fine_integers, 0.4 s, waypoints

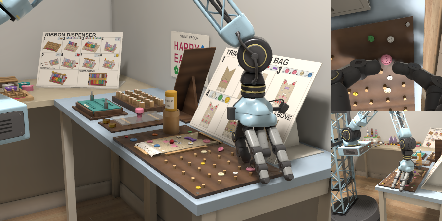R 633 -380 19, 0 -1 -100, -41 -91 1, 18, tips 0 -22 158, 30 125 157, 0 19 160, -30 125 157. Base. Camera -202 -1001 426, 64 72 -26, 75 -66 0
63319,-38002,1875,30569,-6569,3,1820,0,-2215,15809,3034,12497,15672,0,1934,15977,-3034,12470,15659,0,0,0

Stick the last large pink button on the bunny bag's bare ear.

63492,-38041,622,30396,-7326,-1,2299,0,-2365,15809,3034,12525,15693,0,2184,15977,-3034,12475,15653,-16,-1,1
